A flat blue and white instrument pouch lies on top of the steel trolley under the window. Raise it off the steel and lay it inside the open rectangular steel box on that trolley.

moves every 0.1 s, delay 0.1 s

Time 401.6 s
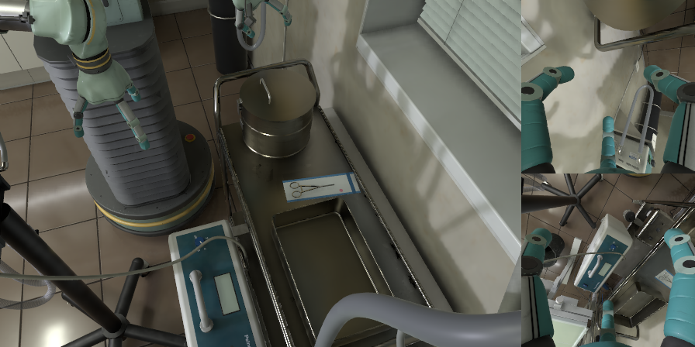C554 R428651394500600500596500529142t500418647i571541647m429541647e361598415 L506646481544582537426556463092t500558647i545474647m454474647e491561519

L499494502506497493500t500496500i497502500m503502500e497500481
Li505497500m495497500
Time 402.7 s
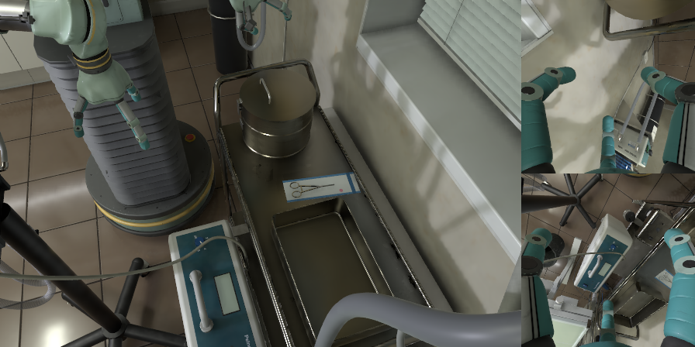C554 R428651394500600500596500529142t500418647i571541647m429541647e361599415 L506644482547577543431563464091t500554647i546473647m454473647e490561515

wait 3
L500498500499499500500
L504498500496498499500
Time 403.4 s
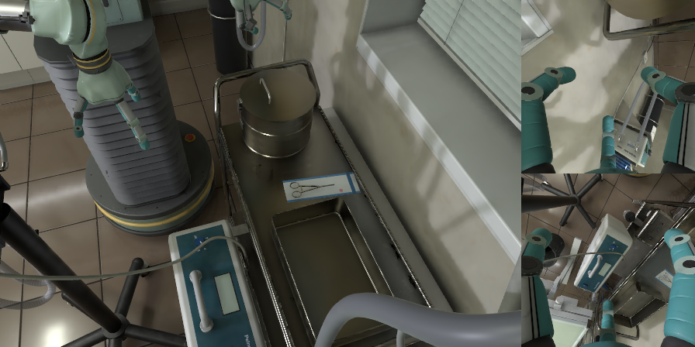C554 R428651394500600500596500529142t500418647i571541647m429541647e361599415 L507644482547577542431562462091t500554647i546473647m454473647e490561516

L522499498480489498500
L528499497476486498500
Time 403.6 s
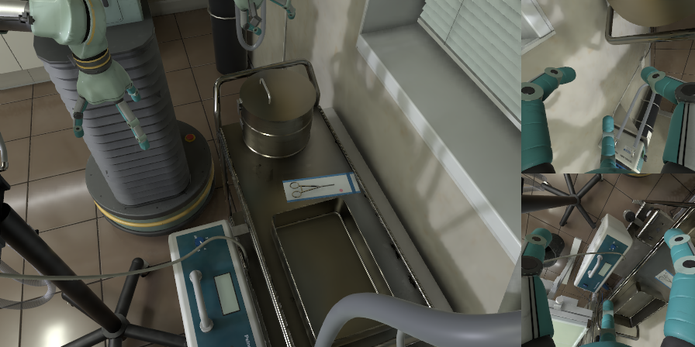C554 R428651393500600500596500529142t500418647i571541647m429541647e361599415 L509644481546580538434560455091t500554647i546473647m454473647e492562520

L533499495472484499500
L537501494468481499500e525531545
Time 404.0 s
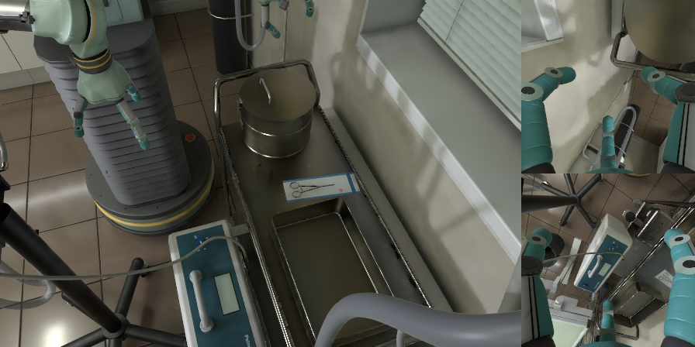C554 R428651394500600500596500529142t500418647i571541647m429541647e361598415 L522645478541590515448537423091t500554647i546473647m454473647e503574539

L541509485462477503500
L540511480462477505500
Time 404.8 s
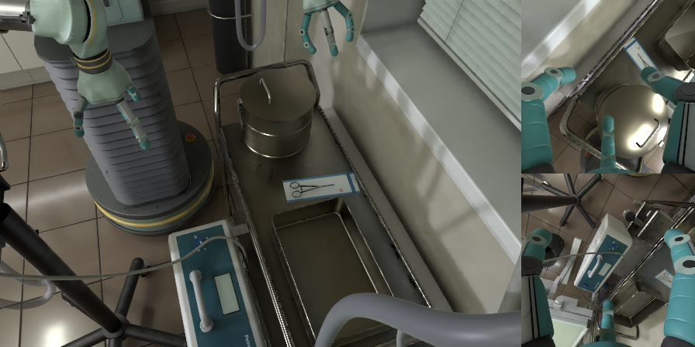C554 R428651394500600500596500529142t500418647i571541647m429541647e361599415 L547654456532583454500451413091t500554647i546473647m454473647e520619551

L502500439472489512500
L496496440475491512500e510547461
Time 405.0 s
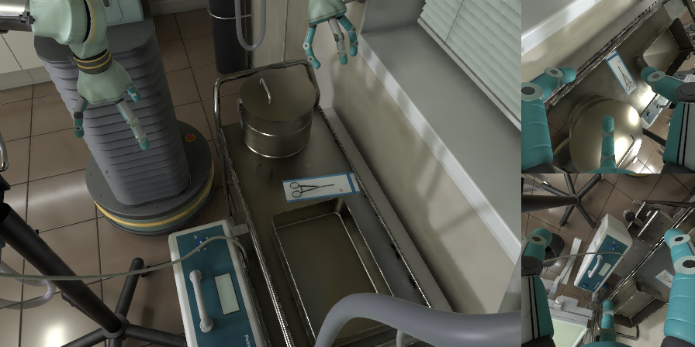C554 R428651394500600500596500529142t500418647i571541647m429541647e361599415 L548655445530576442511437423091t500554647i546473647m454473647e523629546

L492491443478494511500e507537459
L489488447481495509500e504527462
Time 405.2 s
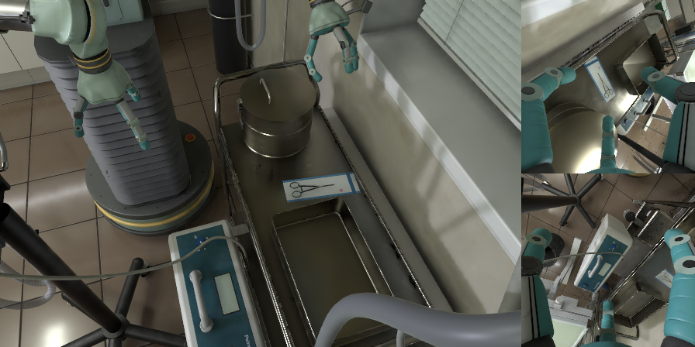C554 R428651394500600500596500529142t500418647i571541647m429541647e361598414 L548654434528569433520428434091t500554647i546473647m454473647e524636539

L487486454484497508500e502523465
L488487462487498506500e501517469
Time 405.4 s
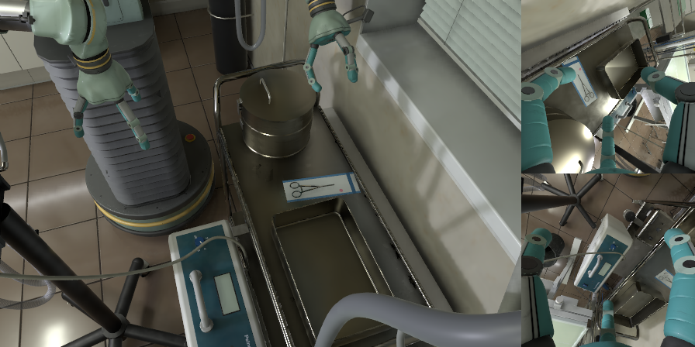C554 R428651393500600500596500529142t500418647i571541647m429541647e361598414 L546653426526564428525423441091t500554647i546473647m454473647e524638535

L489489472490499505500e500512476
L492492482493499503500e500507483
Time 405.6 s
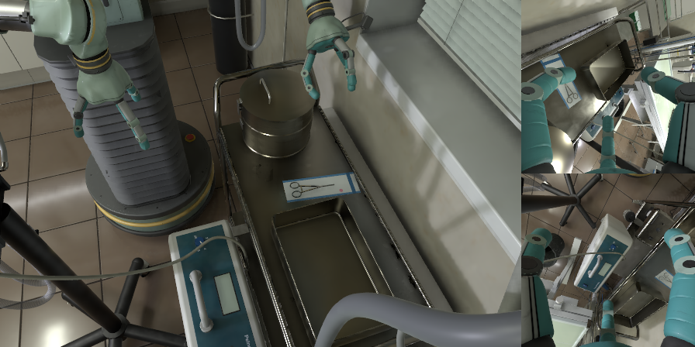C554 R428651393500600500596500529142t500418647i571541647m429541647e361598414 L544650417524558422530419449091t500554647i546473647m454473647e524642528

L495494491
hold
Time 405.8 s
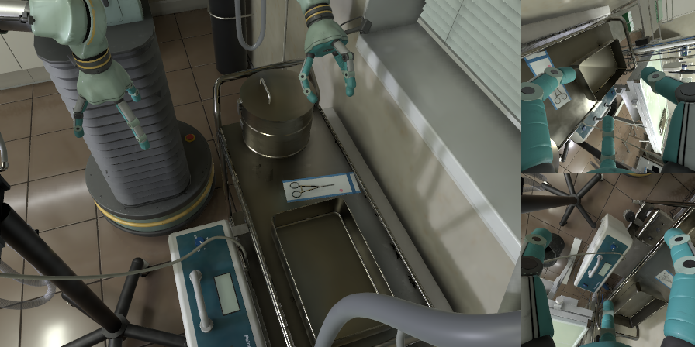C554 R428651394500600500596500529142t500418647i571541647m429541647e361598415 L543649415523556420532418452091t500554647i546473647m454473647e524642527

hold
hold
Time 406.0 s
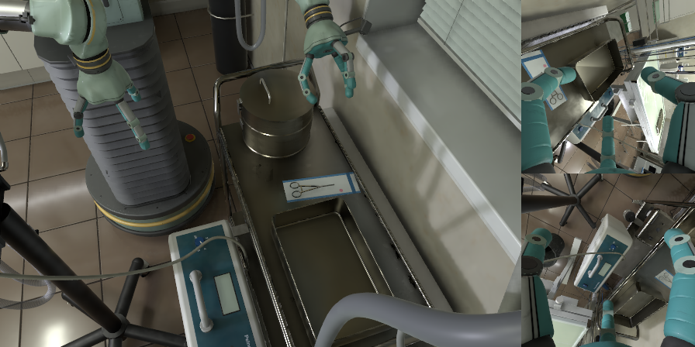C554 R428651394500600500596500529142t500418647i571541647m429541647e361598415 L542648414523555420532418453091t500554647i546473647m454473647e524643526

L498504499501496500500
L498509496503491500500
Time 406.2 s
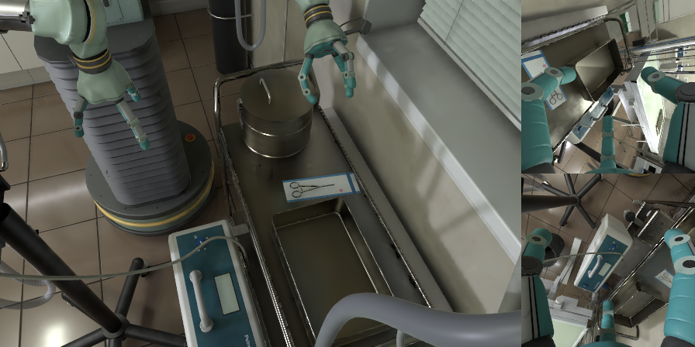C554 R428651394500600500596500529142t500418647i571541647m429541647e361598415 L542648414524555420532418453091t500554647i546473647m454473647e524643526

L497517492505484500500
L498521490506479500500
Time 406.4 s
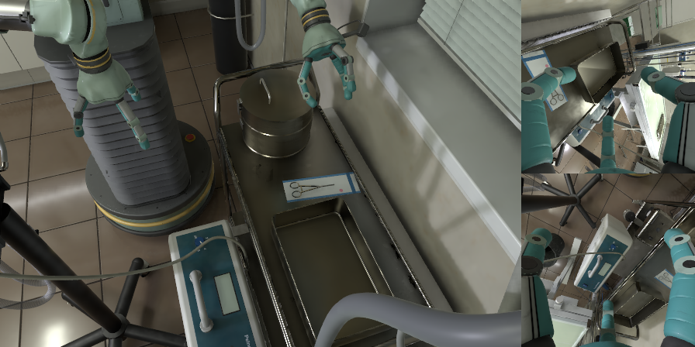C554 R428651394500600500596500529142t500418647i571541647m429541647e361598415 L542651413528556422535419454091t500554647i546473647m454473647e524643525

L497520490505479500500
L498516491504482500500
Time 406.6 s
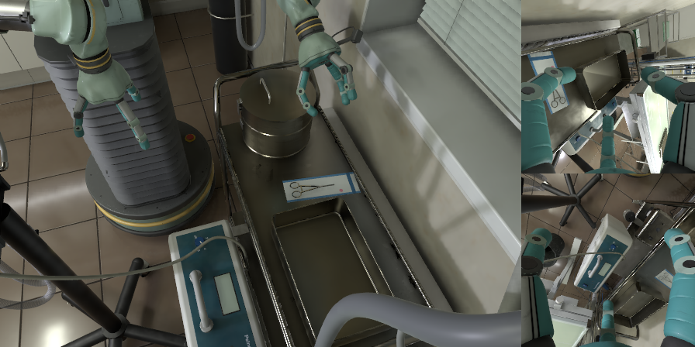C554 R428651394500600500596500529142t500418647i571541647m429541647e361599415 L542655411538559429542421456091t500554647i546473647m454473647e524645520

L497513493504485501500e497499474
L497513493504486501500e499485478
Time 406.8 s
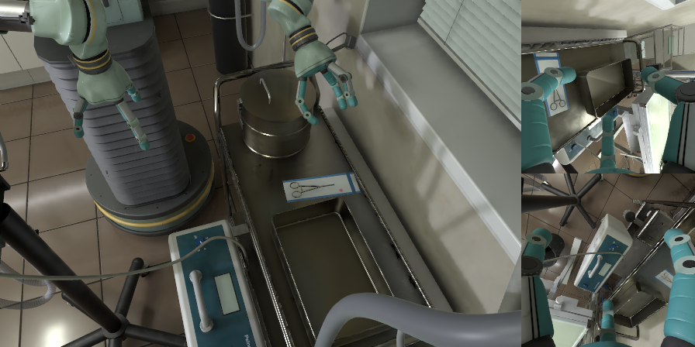C554 R428651393500600500596500529142t500418647i571541647m429541647e361598415 L542659409546561436547422459091t500554647i546473647m454473647e523647513

L498514494504485501500e500472479
L498515494504485501500e500465480
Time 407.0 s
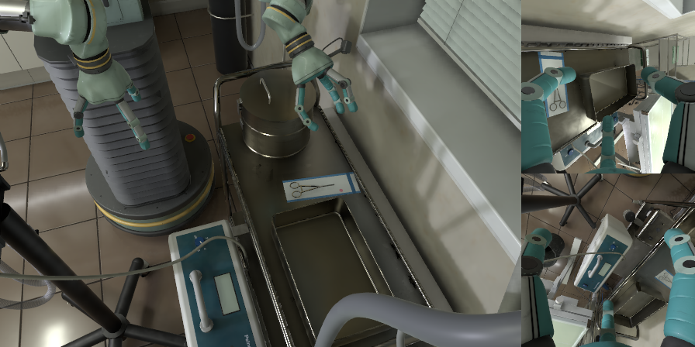C554 R428651394500600500596500529142t500418647i571541647m429541647e361598415 L542661408550563440550423461091t500554647i546473647m454473647e523645511

L498516494504485502500e498467477
Re503502501 L499518494504483502500e495471472
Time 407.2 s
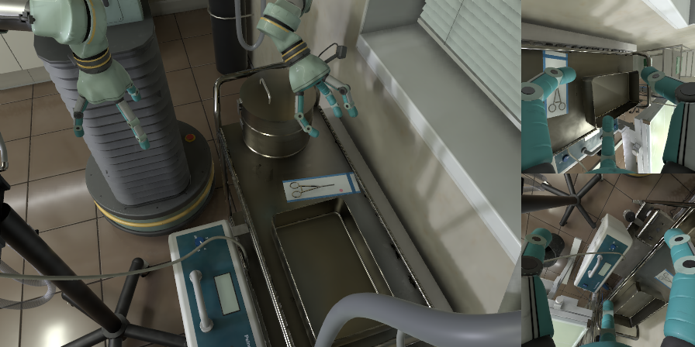C554 R428651394500600500596500529142t500418647i571541647m429541647e361598415 L542664407554565446554424464091t500554647i546473647m454473647e523639508

Re504501501 L498524493505479503500e490476462
L498530492506475504500e485483452
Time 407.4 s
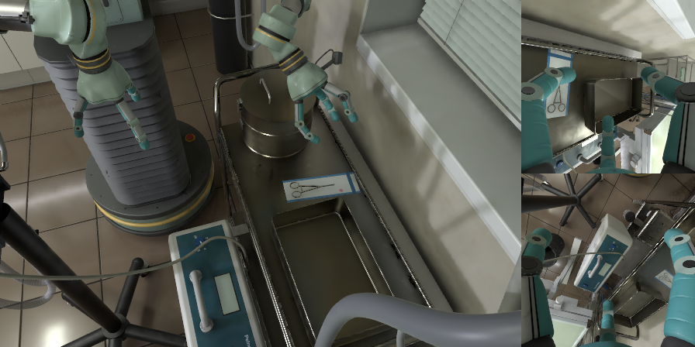C554 R428651394500600500596500529142t500418647i571541647m429541647e361598415 L542667406559567454559426468091t500554647i546473647m454473647e522634504

L497534492506473505500e481489447
L496537493506472505500e477494445
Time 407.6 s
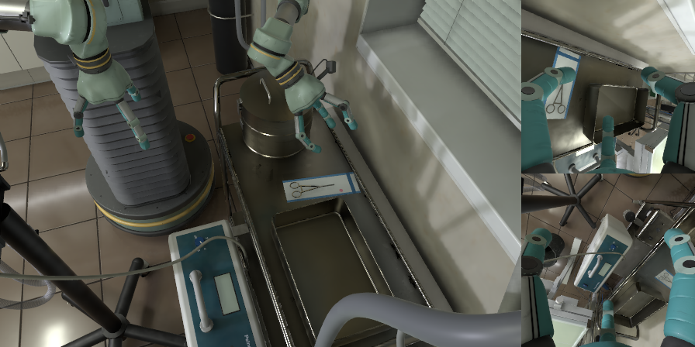C554 R428651394500600500596500529142t500418647i571541647m429541647e361598415 L542673405563570466566429475091t500554647i546473647m454473647e520630496

L495539495505471506500e474498445
L496539496505472506500e472503448
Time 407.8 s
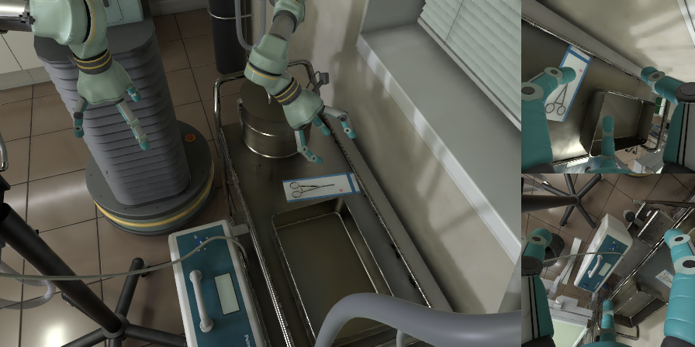C554 R428651393500600500596500529142t500418647i571541647m429541647e361598415 L542680404565573479571432485091t500554647i546473647m454473647e517628488

Re503500501 L496537496504473506500e470506451
L496534497503477505500e471510457
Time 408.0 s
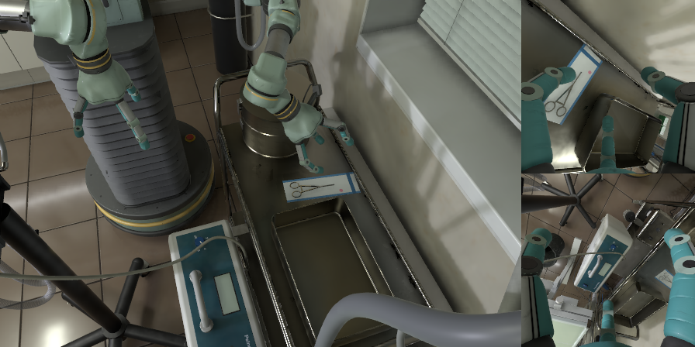C554 R428651394500600500596500529142t500418647i571541647m429541647e361598415 L542687403565576493576435496091t500554647i546473647m454473647e512628479

L497526498502482504500e474510464
L498517499501487503500e480508476
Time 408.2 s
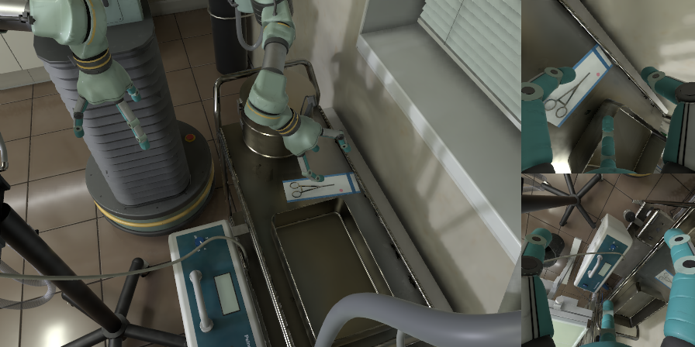C554 R428651394500600500596500529142t500418647i571541647m429541647e361598415 L541694403563578503578437505091t500554647i546473647m454473647e507629471

L498508500e488507484
hold
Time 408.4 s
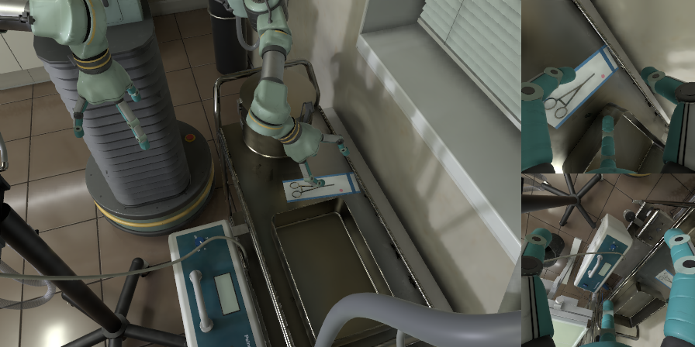C554 R428651393500600500596500529142t500418647i571541647m429541647e361598415 L541697403561579509578438511091t500554647i546473647m454473647e504630467

hold
hold
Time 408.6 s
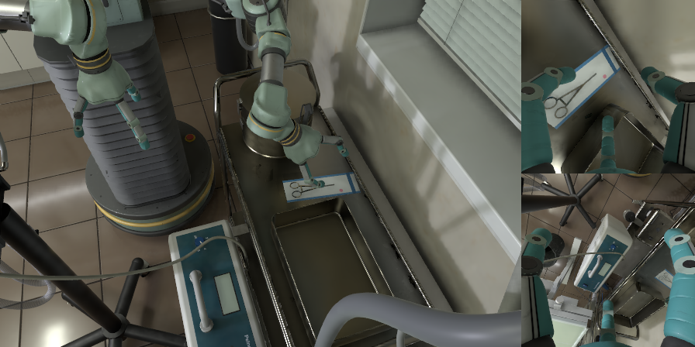C554 R428651394500600500596500529142t500418647i571541647m429541647e361598415 L541698403561579509578439512091t500554647i546473647m454473647e503631466

hold
L499508501
L498519500
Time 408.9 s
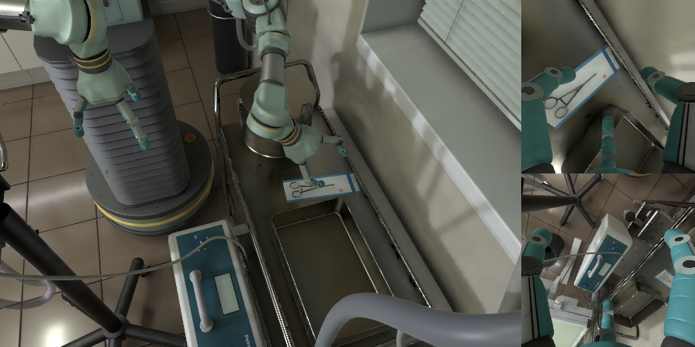C554 R428651394500600500596500529142t500418647i571541647m429541647e361598415 L541698403561579509578439512091t500554647i546473647m454473647e503631466

L498531500
L497535499
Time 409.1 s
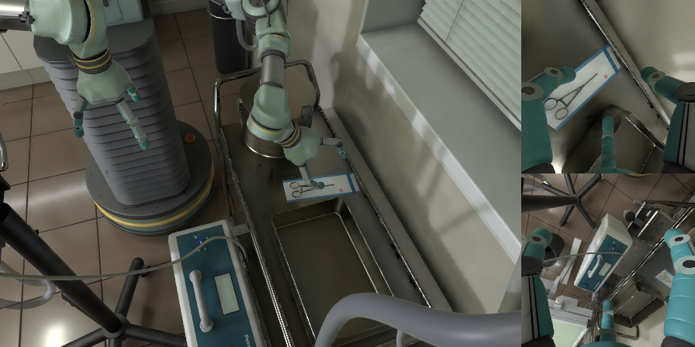C554 R428651394500600500596500529142t500418647i571541647m429541647e361598415 L541702403561579509578439511091t500554647i546473647m454473647e502635465

L498532499
L498525500
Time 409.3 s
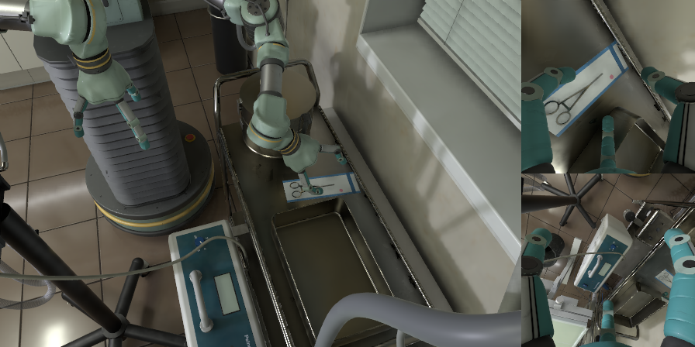C554 R428651394500600500596500529142t500418647i571541647m429541647e361598415 L541709402561579509578439511091t500554647i546473647m454473647e501639463

L499518501499499500500
L498514501
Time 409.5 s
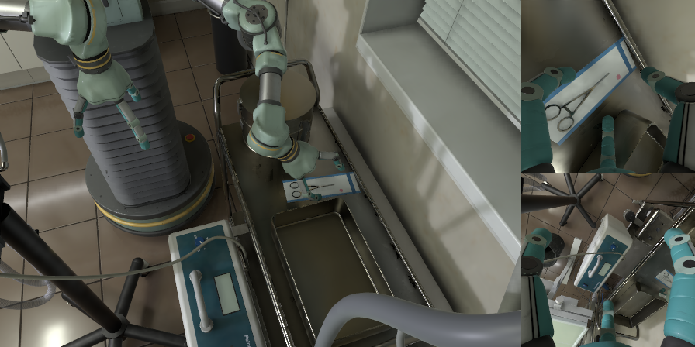C554 R428651393500600500596500529142t500418647i571541647m429541647e361598415 L541712402561579509578439511091t500554647i546473647m454473647e500641463

L498512501
L498510501
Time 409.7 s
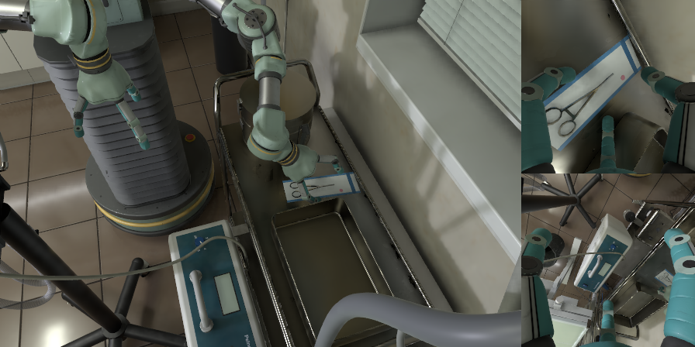C554 R428651394500600500596500529142t500418647i571541647m429541647e361598415 L541715402560579509578439512091t500554647i546473647m454473647e499643463

L499507501
hold
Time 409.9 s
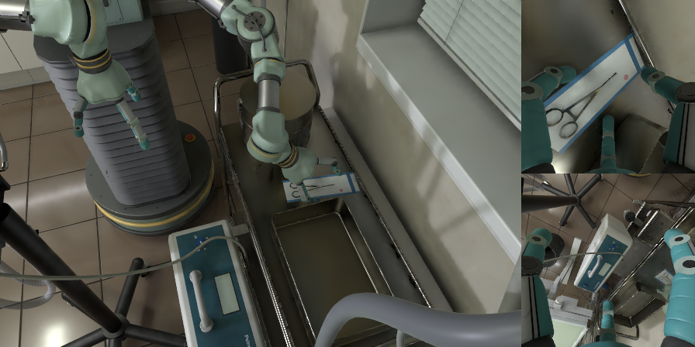C554 R428651394500600500596500529142t500418647i571541647m429541647e361598415 L540717402560579509578439513090t500554647i547475646m454475646e499644462

Lt500492499i491502500m508503500
Lt500488500i487503501m512504501
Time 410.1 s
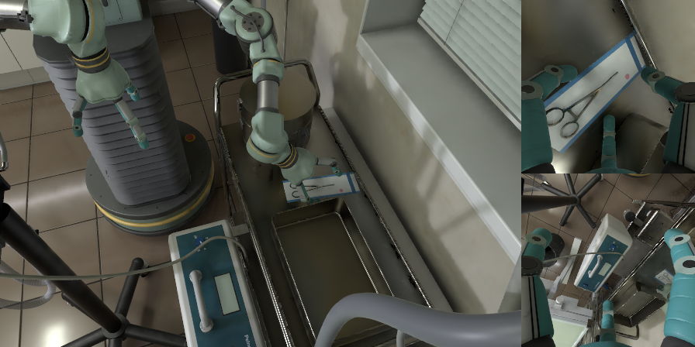C554 R428651394500600500596500529142t500418647i571541647m429541647e361598415 L540717402560579509578439513089t500554647i547477646m455476646e498644462

L501504503t500488500i487503501m512504501
Lt500488500i488503501m512503501
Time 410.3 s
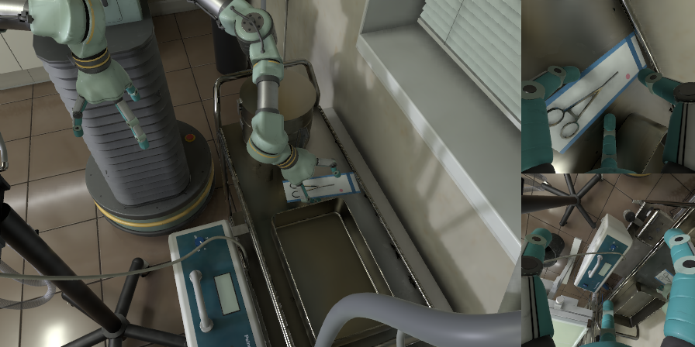C554 R428651394500600500596500529142t500418647i571541647m429541647e361598415 L540718401560579509578439513072t500545647i540481646m461481646e498645462

Lt500498500i496498500m503499500
Lt500496498i491501498m509501498
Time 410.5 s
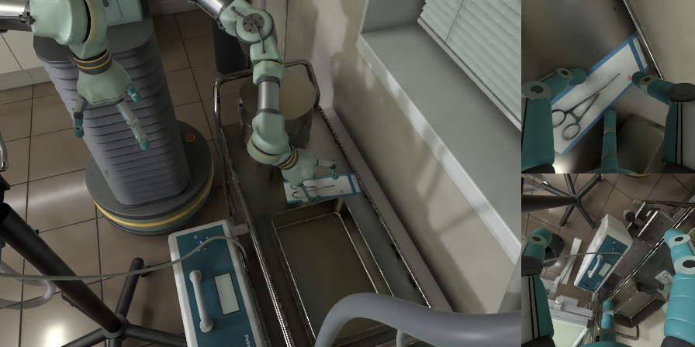C554 R428651394500600500596500529142t500418647i571541647m429541647e361598415 L540718401560579509578439513066t500540647i538483647m463482647e498645462

Lt500493498i485504497m515505496
Lt500489497i481507495m520507495
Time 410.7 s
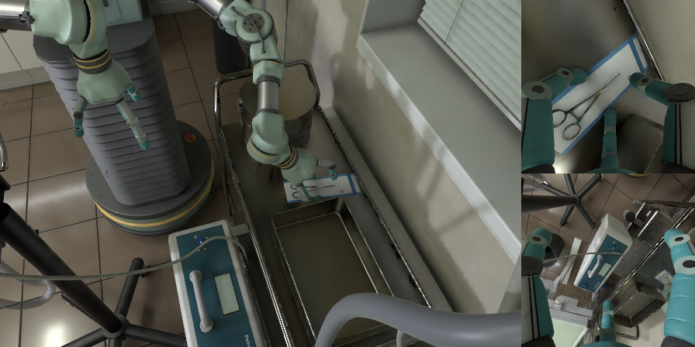C554 R428651394500600500596500529142t500418647i571541647m429541647e361598415 L540718402560579509578439513064t500538646i537483646m463483647e498645462

Lt500492498
hold
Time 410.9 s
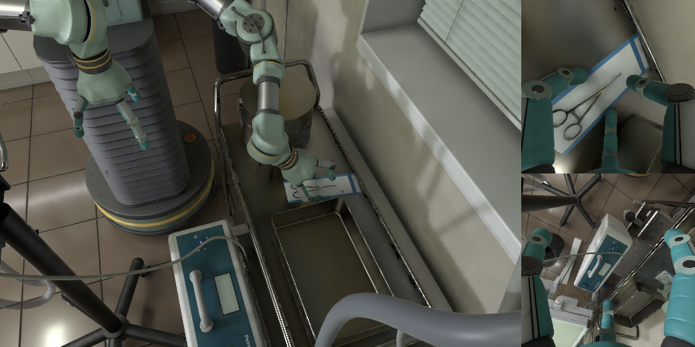C554 R428651394500600500596500529142t500418647i571541647m429541647e361598415 L540718402560579509578439513059t500532645i537485646m463485646e498645462

Lt500499500
hold
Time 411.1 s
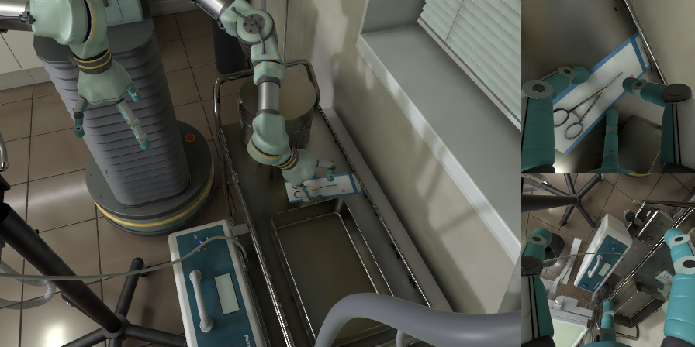C554 R428651394500600500596500529142t500418647i571541647m429541647e361598415 L540719402560579509578439513056t500529644i538487646m463487646e498645462

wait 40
L493496499
L488492498
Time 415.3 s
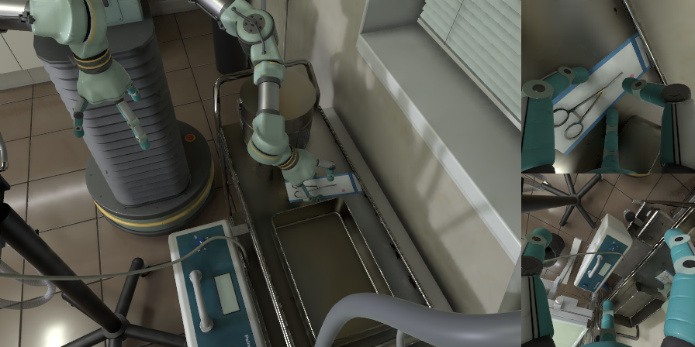C554 R428651394500600500596500529142t500418647i571541647m429541647e361598415 L540719402560579509578439513056t500529644i538487646m463487646e499645462

L486487497
L489481498
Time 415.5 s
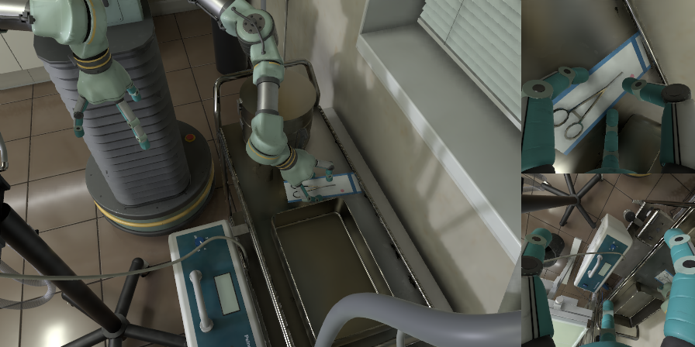C554 R428651394500600500596500529142t500418647i571541647m429541647e361598415 L539718401560579509578439512056t500529644i538487646m463487646e498644462

L493476500501502500500
L496470501501504500500
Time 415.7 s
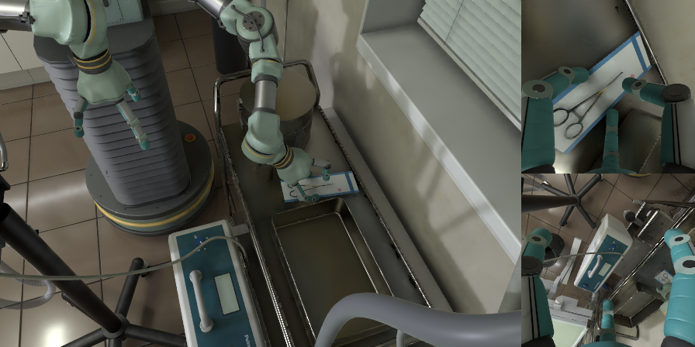C554 R428651394500600500596500529142t500418647i571541647m429541647e361598415 L537716401560579509578439512056t500529644i538487646m463487646e498643462

L497462501501508499500
L498455499502512499500
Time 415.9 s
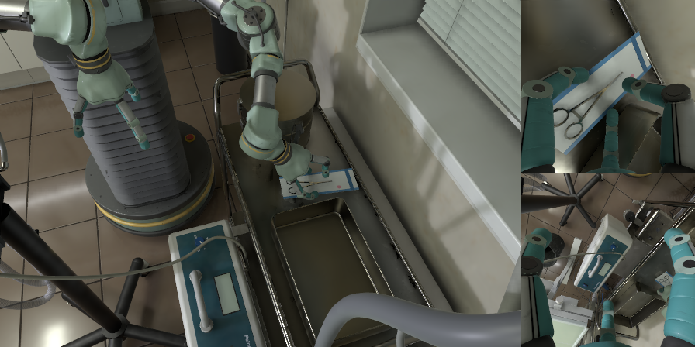C554 R428651394500600500596500529142t500418647i571541647m429541647e361598415 L536711401561579509578439510056t500529644i538487646m463487646e500639463

L498456493502516499500
L498462487503519499500
